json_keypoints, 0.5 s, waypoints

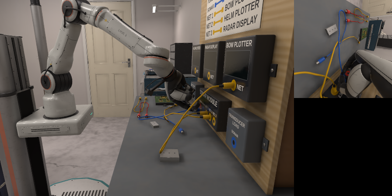R 695 -210 936, 77 -20 -61, -5 93 -37, 2, tips 26 49 155, 26 81 157, 9 64 88, -14 62 79, -31 59 72. Base. Camera 448 -959 1175, 5 97 -23, 100 -5 -1
{"arm": {"points": [602.3, -186.7, 1009.2, 695.3, -220.3, 940.3, 694.2, -200.1, 932.4], "thumb": [26.0, 49.2, 154.8], "index": [25.7, 80.8, 157.0], "middle": [9.1, 63.8, 88.4], "ring": [-14.5, 61.8, 79.2], "little": [-31.4, 59.5, 72.0]}, "base": [0.0, 0.0, 0.000]}

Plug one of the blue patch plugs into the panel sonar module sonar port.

{"arm": {"points": [616.9, -187.8, 1010.0, 709.8, -220.7, 940.9, 708.8, -202.1, 933.6], "thumb": [26.6, 61.4, 148.3], "index": [27.2, 70.7, 152.2], "middle": [9.1, 64.5, 87.8], "ring": [-14.6, 61.7, 78.4], "little": [-30.7, 59.4, 72.1]}, "base": [0.1, 0.0, 0.000]}
